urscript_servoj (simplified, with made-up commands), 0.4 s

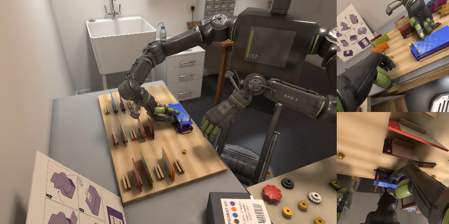R joints 56 53 -60 75 110 -108 87, 396 -257 74, -55 81 -18, -12 -29 -95, 14, tips 15 32 124, 24 61 126, 7 62 125, -10 42 63, -22 40 56. L joints 68 18 -78 107 48 -70 52, 430 -89 88, -9 -11 -99, -80 61 0, 35, tips 15 -22 125, 21 -71 125, 4 -72 126, -12 -73 122, -27 -75 109. Torso joints 388. Base. Camera 1046 66 618, -71 -39 -59, -48 88 0
right: servoj([0.9804, 0.9167, -1.0493, 1.3045, 1.9161, -1.8787, 1.5202])
right: rq_move(218)
right: set_thumb([0.015, 0.032, 0.124])
right: set_index([0.024, 0.061, 0.126])
right: set_middle([0.007, 0.062, 0.125])
right: set_ring([-0.010, 0.042, 0.063])
right: set_little([-0.022, 0.040, 0.056])
left: servoj([1.1813, 0.3065, -1.3564, 1.8619, 0.8367, -1.2290, 0.9144])
left: rq_move(162)
left: set_thumb([0.015, -0.022, 0.125])
left: set_index([0.021, -0.071, 0.125])
left: set_middle([0.004, -0.072, 0.126])
left: set_ring([-0.012, -0.073, 0.122])
left: set_little([-0.027, -0.075, 0.109])
set_torso([0.388])
set_base([0.000, 0.000, 0.0000])

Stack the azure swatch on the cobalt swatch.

right: servoj([0.9687, 0.9693, -1.0414, 1.3413, 1.8973, -1.8671, 1.4963])
right: rq_move(219)
right: set_middle([0.007, 0.061, 0.125])
right: set_ring([-0.010, 0.041, 0.066])
right: set_little([-0.022, 0.039, 0.059])
left: set_thumb([0.015, -0.021, 0.125])
left: set_index([0.021, -0.072, 0.126])
set_base([0.000, 0.000, 0.0005])
